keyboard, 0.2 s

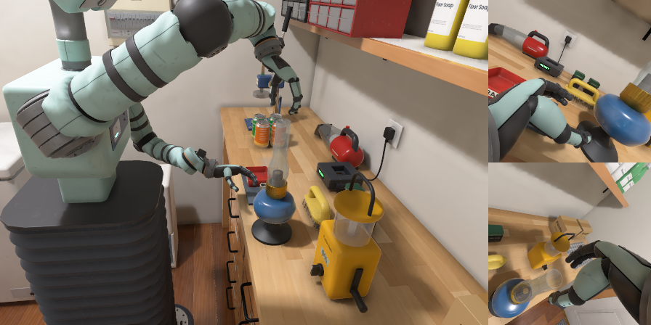R 103 234 717, 0 100 0, 61 0 -79, 56, tips 13 5 104, 20 74 106, 5 73 105. L 27 529 816, 58 27 -77, -79 0 -61, 60, tips 13 -3 104, 18 -75 105, 3 -76 105. Base. Camera 622, 2 48 88, 100 -4 0

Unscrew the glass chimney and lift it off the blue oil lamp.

R> d1 f13 s3 e3 x5 thumb 0 3 0 index -1 -2 1 middle 0 -4 0 L> d10 f10 s14 k1 l1 x7 thumb 0 -5 0 index 0 5 0 middle 0 4 0
